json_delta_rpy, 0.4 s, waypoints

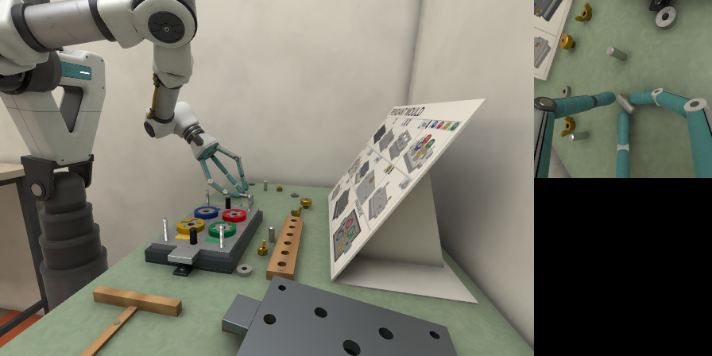R 480 130 840, 70 -12 -71, -70 12 -71, 21, tips 0 -17 200, 15 9 200, -15 9 200. Base. Camera 700 -579 1066, -19 95 -24, 98 20 2

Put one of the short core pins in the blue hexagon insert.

{"arm": {"position": {"x": 0.2, "y": -0.1, "z": -4.3}, "rotation": {"roll": 0.1, "pitch": 0.0, "yaw": 0.1}, "grip": 0.09, "thumb": {"thumb_x": 0.0, "thumb_y": 2.0, "thumb_z": 0.0}, "index": {"index_x": -5.1, "index_y": -2.6, "index_z": 0.8}, "middle": {"middle_x": 4.9, "middle_y": -2.6, "middle_z": 0.9}}, "base": {"forward": 0.0, "left": 0.1, "turn_left": 0.0}}
